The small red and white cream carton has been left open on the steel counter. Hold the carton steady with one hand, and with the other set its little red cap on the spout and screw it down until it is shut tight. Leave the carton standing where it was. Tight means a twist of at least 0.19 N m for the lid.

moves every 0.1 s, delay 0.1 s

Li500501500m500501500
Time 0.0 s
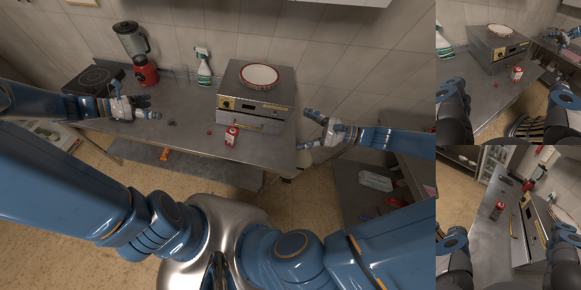C559 R586617334417535543526456586115t500428616i515570617m485570617e606550256 L440598345581540543555475420114t500572616i515429617m485429617e426527271

R498502500t500505500i500494500m500494500 L503501502498499501500t500495500i500506500m500506500
R495506499499501501500t500511500i500488500m500488500 L508503506496497501500t500488500i500512500m500512500
R491511499497502503500t500511500 L514505510492495502500t500488500i500512500m500512500
R488515499496503504500t500510499i500490499m500490499 L519508514489493504500t500489499i500511499m500511499
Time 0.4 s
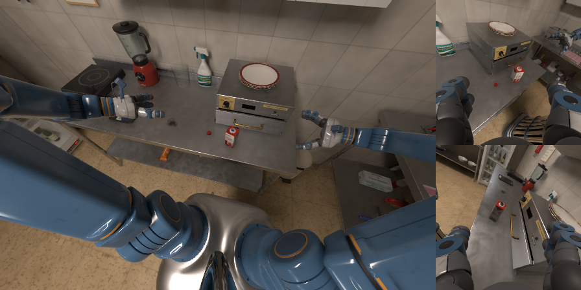C559 R585619334417534544528458586105t500435617i515563618m485563618e607550256 L442599347579543544557472423105t500565617i515437618m485437618e426526270

R486517500496504504500t500510499i500491499m500491499 L522509517488492505500t500490499i500511499m500511499
R486518500496504504500t500501500i500499500m500499500 L522510517487491504500t500489500i500511500m500511500
R486518500496504504500t500505501i500496501m500496501 L521511516487490504500t500488500i500512500m500512500
R486517500496503504500t500503500i500497500m500497500 L521512516488490504500t500488500i500512500m500512500
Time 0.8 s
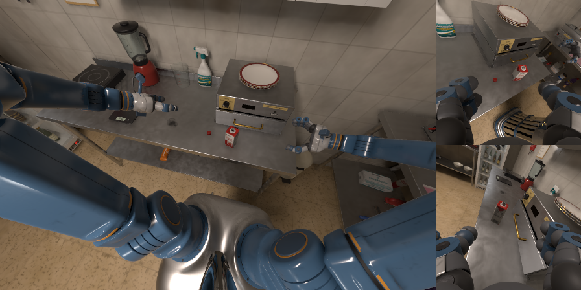C559 R578628334417532546536466587090t500443616i515556618m485556618e609554258 L453604355569557544570462439078t500552616i515451617m485451617e429526271

R486517500496503504500t500504500 L521512516489490505500t500488500i500512500m500512500
R486518501496503504500t500506500i500495500m500495500 L521513516489490505500t500488500i500512500m500512500
R485518501496504504500t500499500i500501500m500501500 L521514516489489504500t500491500i500508500m500508500
R486517501496504504500t500503500i500497500m500497500 L520515516489488504500t500497500i500503500m500503500
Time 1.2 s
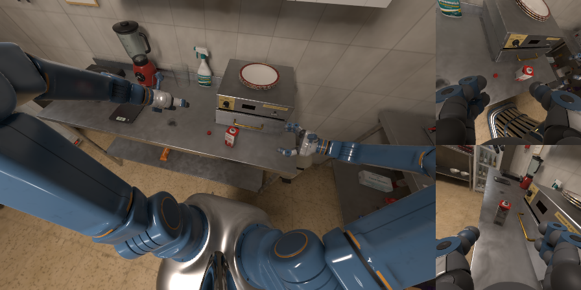C559 R572635334417529548541473587081t500447616i515551618m485551618e610557260 L461609361560568543579459455056t500540616i515462617m485462617e429526275

R486517501496503504500t500499500i500501500m500501500 L519516515490488504500t500498500i500502500m500502500
R486517502497503504500 L519516515490488505500t500498500
R485518503496503505500i500501500m500501500 L519517515490488505500t500495499i500504499m500504499
R486518503496503505500 L519518514491487504500t500497500i500503500m500503500
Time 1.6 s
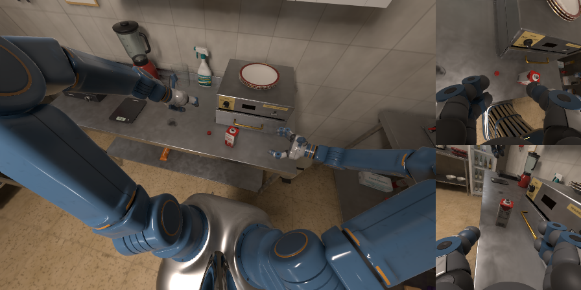C559 R566643335418527551547481586082t500447616i515552618m485552618e612563263 L470616368547578541588459476050t500537616i515464617m485464617e431528283

R486517503496503504500 L518519513492487504500t500497499
R486517503496503504500 L517520512492487505500t500494498i500505499m500505499
R485516504496503505500 L516521512492486505500t500499500i500501500m500501500
R486516505496503505500 L515522512492486505500t500496499i500503499m500503499
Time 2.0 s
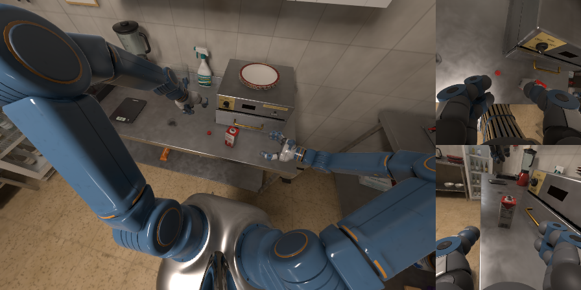C559 R560650337419524553552490585082t500447616i515552618m485552618e615571267 L478625374534586538593464499042t500532615i515468617m485468617e440530294

R486517506497503504500 L515523511493486505500t500502501i500499500m500499500
R486517506497503504500 L514524510494486506500
R486516506497503504500 L513524510494486506500
R486515507498502502500 L512525509494485505500
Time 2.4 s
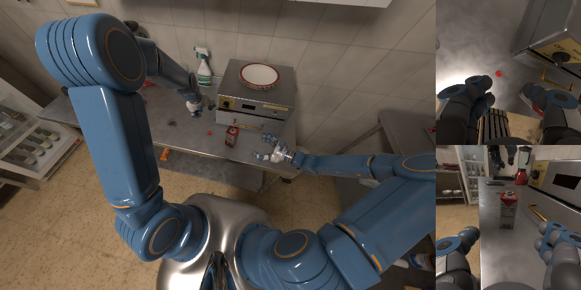C559 R553658339420521555556498583082t500447616i515552618m485552618e616580271 L484635379519592534594473522042t500533615i515468617m485468617e456534303

R487513507499501501500 L510522508496487505500
R490510505 L507517505497491504500
R494506502 L504510502498494502500
hold
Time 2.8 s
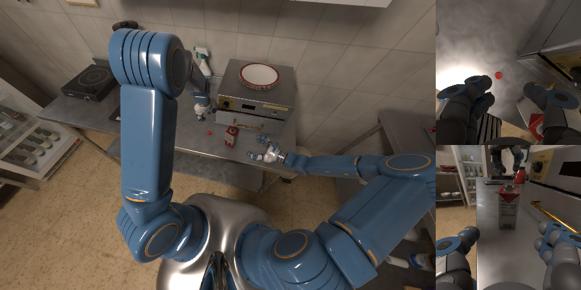C559 R548663342420521556557500582082t500447616i515552618m485552618e615588275 L488644382507595530590481539043t500533616i515468617m485468617e472540309

hold
hold
R500500500 L500501500
L501506499496500501500
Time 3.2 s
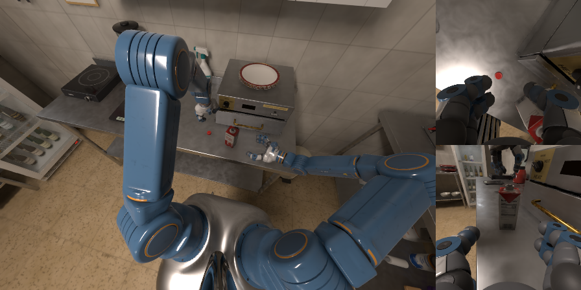C559 R548664342420521556558500582082t500447616i515552618m485552618e615588275 L488645382507595530590481540043t500533616i515468617m485468617e474541310

L502513498492500502500
L502523498488500503500
L501529499485500503500
L500533499484500503500
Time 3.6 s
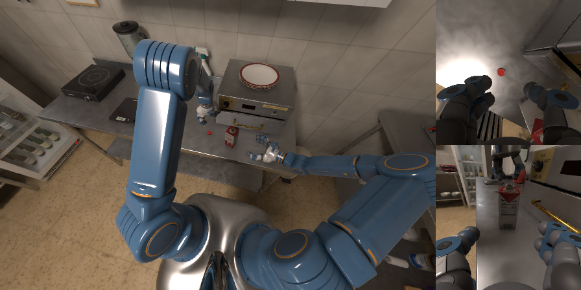C559 R548664342420521556558500582082t500447616i515552618m485552618e615588275 L489652382503599517590490542043t500533616i515468617m485468617e477546314

L500535499486500502500
L500541499492500501500
L500545500
L501539500500500500500
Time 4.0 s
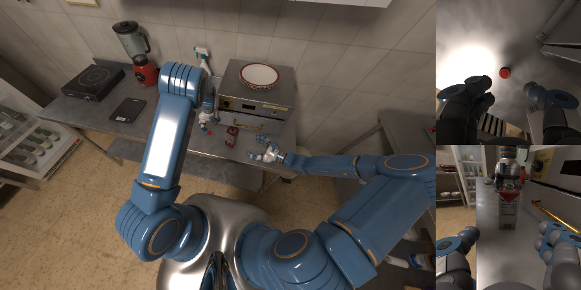C559 R548664342420521556558500582082t500447616i515552618m485552618e615588275 L489669382500600500590500543043t500533616i515468617m485468617e480561324

L500529500
L499519499
L500510499
L500504500
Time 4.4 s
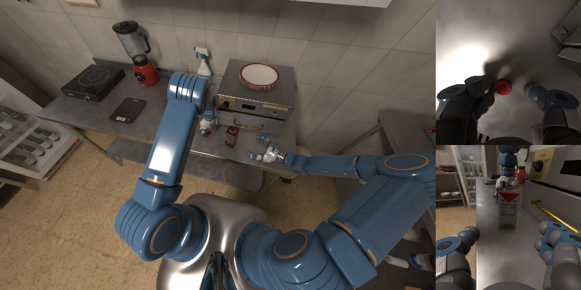C559 R548664342420521556558500582082t500447616i515552618m485552618e615588275 L489681381500600500590500543043t500533616i515468617m485468617e481570328

L500501500
hold
hold
R494503504 L500500500t500496501i500504501m500504501
R487508509500499500500 L499499500
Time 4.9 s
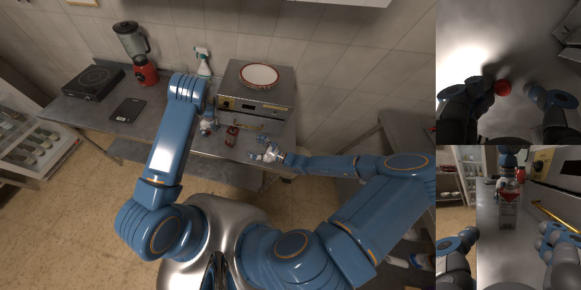C559 R548664342420521556558500582082t500447616i515552618m485552618e615588275 L489681382501600500590499543042t500533615i515468617m485468617e481571329

R480513514 Lt500496500
R474515518t500501500i500498500m500498500 Lt500495500i500505500m500505500
R471515519t500503500i500496500m500496500 L500500499t500494500i500506500m500506500
R471515519 Li500506500m500506500
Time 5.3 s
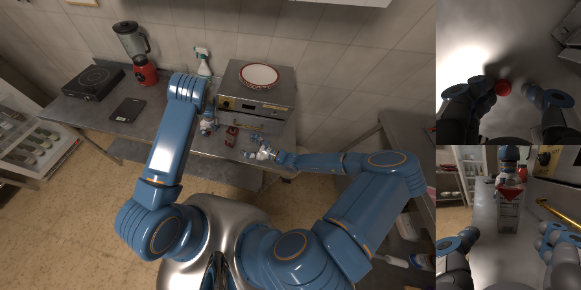C559 R540669348419520555557500582082t500447616i515552618m485552618e612596281 L489681382500600500590499543035t500529616i515471618m485471618e481571329

R470513520t500504500i500496500m500496500 Lt500495500i500506500m500506500
R470510520i500495500m500495500 Lt500494500i500506500m500506500
R476507516t500504500 Lt500494500i500506500m500506500
R483503511i500495500m500495500 Lt500494500i500506500m500506500
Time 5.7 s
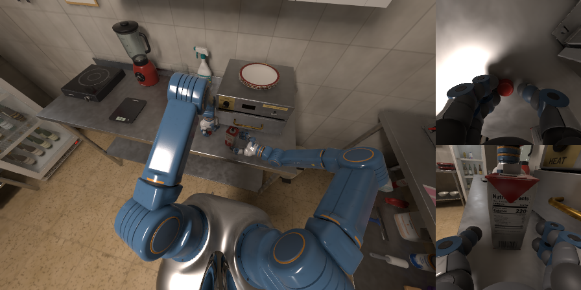C559 R527675357419520555557500582074t500450616i515547618m485547618e605605289 L489681382500600500590500543024t500524616i515477618m485477618e481571329

R491501506t500504500i500495500m500495500 Lt500494499i500507499m500507499
Rt500504500i500495500m500495500 Lt500498499i500502499m500502499
Rt500504500i500495500m500495500 L500498500t500496498i500503498m500504498
Rt500504500i500495500m500495500 L500495500t500496497i499503497
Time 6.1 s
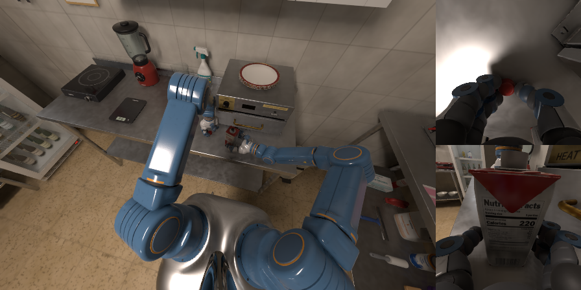C559 R522676361419521556557500582065t500455616i515542618m485542618e602608292 L489681382500600500590500543017t500520617i516481618m484481618e481570329

Rt500505500i500495500m500495500 L501487499t500494497i499505498m501505498
Rt500505500i500495500m500495500 L502479497
R500500499t500505500i500494500m500494500 L507469495500498500500
R500501499t500506500i500494500m500494500 L511462493501495499500
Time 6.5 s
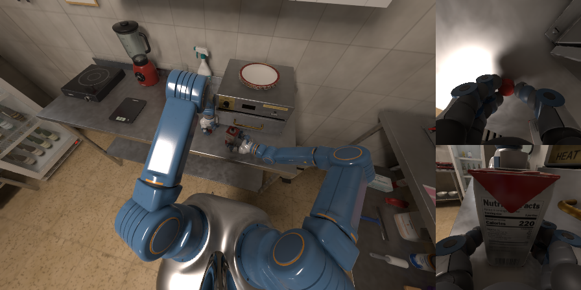C559 R522676360420521556557500582056t500459617i515538618m485538618e602608292 L490676381500600500590500543015t500520616i516482618m484481618e482567327

Rt500502499i500499499m500499499 L516460490501494499500e502470482
Rt500505499i500497499m500497499 L519462487501493499500
Rt500508497i500494498m500494498 L522464486501493499500
Rt500510497i500492498m500492498 L524467484500494499500
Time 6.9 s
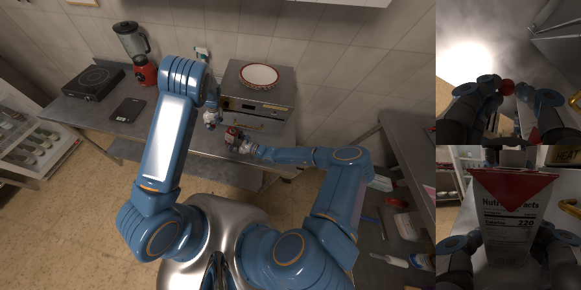C559 R522676361419521556557500582053t500461616i516536618m485536618e602608292 L496659377502600502586497551015t500520616i516482618m484481618e483554319

L527470483500494498500
Rt500509498i499491498m499491498 L528473482501494498500
R500500500 L531478480501494499500
L533485479500494499500
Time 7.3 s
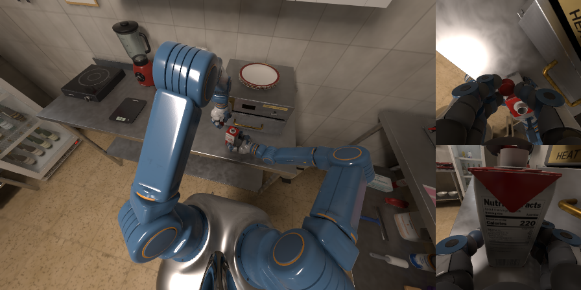C559 R522676360419521556557500582050t500463615i516535617m485536617e602608292 L508646370504600504581495559015t500520616i516482618m484481618e487544309

L527495483500495499500
L518504488500497499500
L509505494500498499500t500495498i498504498m502505497
hold
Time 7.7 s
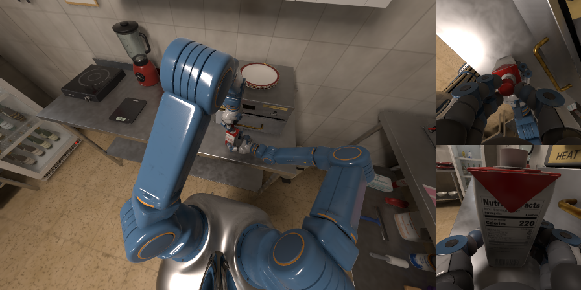C559 R522676361419521556557500582050t500462616i516535617m485535617e602608292 L519643362505600504576493564015t500520616i516482618m484481618e493542303

hold
hold
L501503500m503504499
L502506501
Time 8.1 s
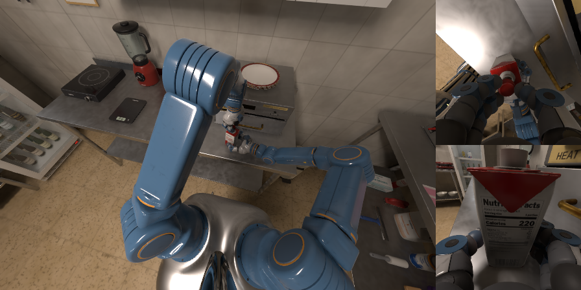C559 R522676361419521556557500582050t500462616i516535617m485535617e602608292 L520643362505600504576493565015t500520616i515482618m484482617e493542303

L501507501
L500506500
L500505499
L500505500i500504499m500504498
